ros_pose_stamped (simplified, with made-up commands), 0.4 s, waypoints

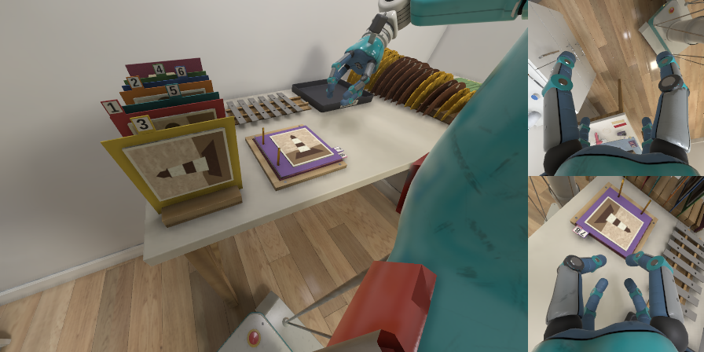R 319 -503 73, 5 70 -71, 87 -38 -31, 40, tips 0 -27 123, 27 0 123, 0 27 123, -26 0 123. L 343 467 347, 0 1 -100, 0 -100 -1, 126, tips 0 73 123, 73 0 123, 0 -73 123, -73 0 123. Base. Head -45 46. Camera 133 -57 247, 49 -49 -72, -71 -71 0
right_pose: {position: {x: 0.3194, y: -0.5033, z: 0.0734}, orientation: {x: -0.801, y: -0.460, z: -0.214, w: 0.317}}
right_gripper: {position: 0.0402}
right_thumb: {thumb_x: 0.0000, thumb_y: -0.0266, thumb_z: 0.1230}
right_index: {index_x: 0.0269, index_y: 0.0000, index_z: 0.1228}
right_middle: {middle_x: 0.0000, middle_y: 0.0270, middle_z: 0.1233}
right_ring: {ring_x: -0.0264, ring_y: 0.0000, ring_z: 0.1231}
left_pose: {position: {x: 0.3434, y: 0.4667, z: 0.3467}, orientation: {x: -1.000, y: -0.001, z: 0.001, w: 0.004}}
left_gripper: {position: 0.1261}
left_thumb: {thumb_x: 0.0000, thumb_y: 0.0727, thumb_z: 0.1231}
left_index: {index_x: 0.0728, index_y: 0.0000, index_z: 0.1231}
left_middle: {middle_x: 0.0000, middle_y: -0.0728, middle_z: 0.1231}
left_ring: {ring_x: -0.0728, ring_y: 0.0000, ring_z: 0.1231}
base: {forward: 0.0000, left: 0.0000, turn_left: 0.000}
head: {pan: -0.786, tilt: 0.801}

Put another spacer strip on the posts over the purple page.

right_pose: {position: {x: 0.3796, y: -0.5173, z: 0.0826}, orientation: {x: -0.743, y: -0.620, z: -0.141, w: 0.210}}
right_thumb: {thumb_x: 0.0000, thumb_y: -0.0272, thumb_z: 0.1230}
right_index: {index_x: 0.0270, index_y: 0.0000, index_z: 0.1226}
right_middle: {middle_x: 0.0000, middle_y: 0.0268, middle_z: 0.1233}
right_ring: {ring_x: -0.0269, ring_y: 0.0000, ring_z: 0.1231}
left_pose: {position: {x: 0.3434, y: 0.4668, z: 0.3467}, orientation: {x: -1.000, y: -0.001, z: 0.001, w: 0.004}}
base: {forward: -0.0001, left: 0.0000, turn_left: 0.000}
head: {pan: -0.784, tilt: 0.801}
